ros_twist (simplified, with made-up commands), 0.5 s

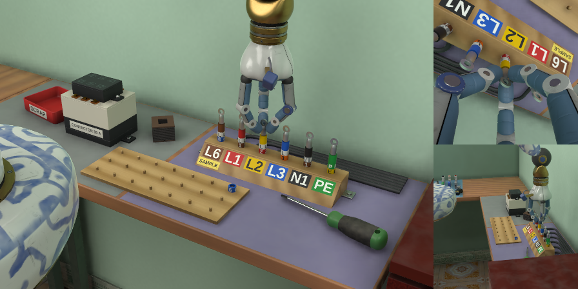R 583 -68 806, 0 0 -100, -12 99 0, 8, tips 0 -13 147, 10 6 147, -10 6 146. Base. Camera -151 -544 1243, 69 54 -48, 62 -78 1

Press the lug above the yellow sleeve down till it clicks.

twist: {linear: {x: 0.000, y: 0.000, z: 0.009}, angular: {x: 0.00, y: 0.00, z: 0.00}}
gripper: {position: 0.009}
thumb: {thumb_x: 0.000, thumb_y: -0.004, thumb_z: 0.002}
index: {index_x: 0.006, index_y: 0.003, index_z: 0.001}
middle: {middle_x: -0.003, middle_y: 0.002, middle_z: 0.001}
cmd_vel: {linear: {x: 0.000, y: 0.000}, angular: {z: 0.000}}
